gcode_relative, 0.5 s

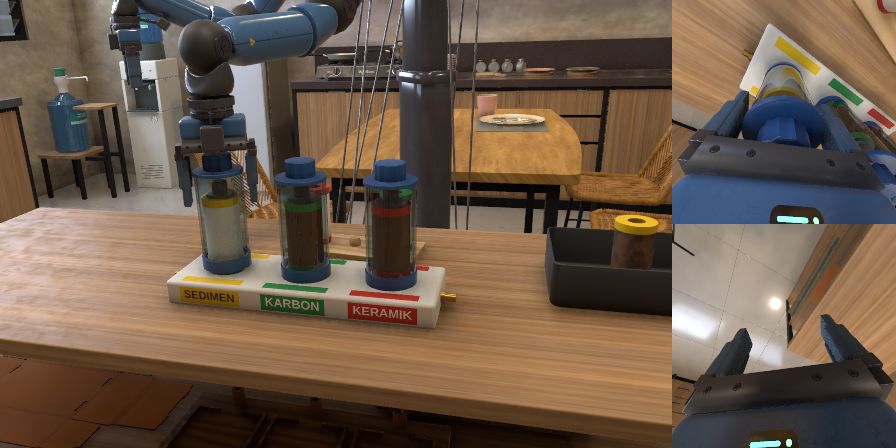R 620 -150 294, 0 0 -100, 0 100 0, 94. L 565 526 162, 0 0 -100, -96 28 0, 90. Base. Camera 732 1419 409, -35 -88 -32, -92 39 -4

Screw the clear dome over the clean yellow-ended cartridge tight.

T2 G91 G1 X0.8 Y0.1 Z-0.5 A0.1 B0.1 C41.0 S90.2
